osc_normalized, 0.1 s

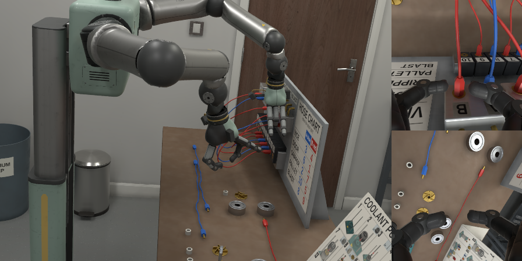R 433 -251 240, 28 15 -95, 82 49 31, 26, tips 0 -23 129, 23 101 131, 0 21 130, -23 103 129. L 650 176 230, 12 11 -99, 3 99 11, 25, tips 0 24 129, 23 -100 132, 0 -18 130, -23 -100 132. Base. Camera 243 -1570 818, 7 94 -34, 100 -4 9

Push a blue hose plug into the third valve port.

[0.000, 0.000, 0.000, 0.000, 0.000, 0.000, 0.59, 0.000, 0.000, 0.000, 0.000, 0.000, 0.000, 0.000, 0.000, 0.000, 0.000, 0.000, 0.000, -0.087, -0.006, 0.076, -0.008, -0.001, 0.008, 0.56, 0.000, -0.007, -0.005, 0.000, 0.000, 0.000, 0.000, 0.000, 0.000, 0.000, 0.000, 0.000, 0.000, 0.000, 0.000]
